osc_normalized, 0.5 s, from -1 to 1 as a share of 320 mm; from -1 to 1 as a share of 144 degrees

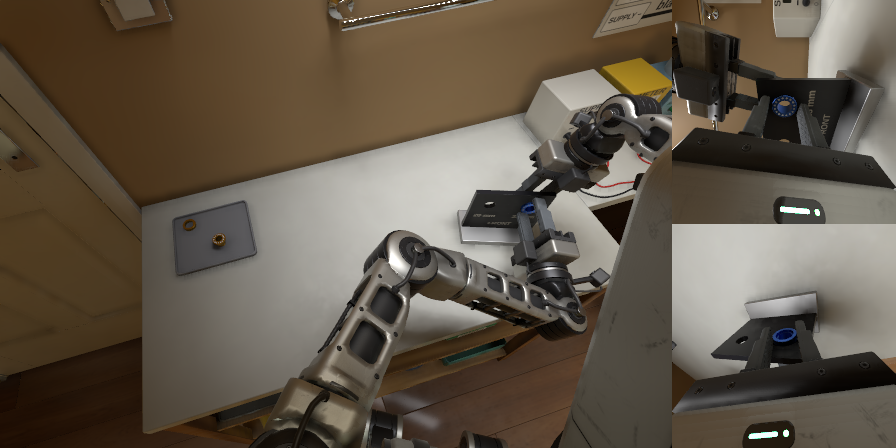R 586 -77 100, -5 30 -95, 14 -94 -30, 32. L 552 -80 95, 99 15 0, -3 22 -97, 40. Base. Camera 84 174 690, 52 15 -84, 22 -98 -4

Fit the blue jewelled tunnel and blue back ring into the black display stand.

[0.000, 0.000, 0.000, 0.000, 0.000, 0.000, 1.00, -0.001, 0.000, -0.003, -0.427, -0.064, 0.000, 0.28, 0.000, 0.000, 0.000]
